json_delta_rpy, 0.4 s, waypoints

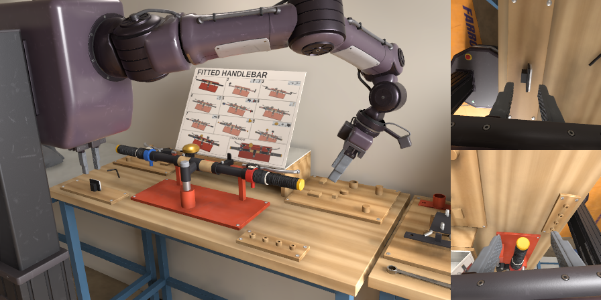R 444 -463 160, -13 49 -86, -97 -25 0, 70. L 325 298 79, 0 0 -100, 100 -1 0, 35. Base. Camera -479 -784 545, 78 54 -32, 55 -83 -5

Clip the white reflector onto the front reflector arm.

{"right": {"position": {"x": -0.3, "y": 0.1, "z": -0.2}, "rotation": {"roll": 0.0, "pitch": 0.1, "yaw": 0.0}}, "left": {"position": {"x": 0.3, "y": -0.2, "z": -49.4}, "rotation": {"roll": 0.0, "pitch": 0.0, "yaw": 0.5}}}
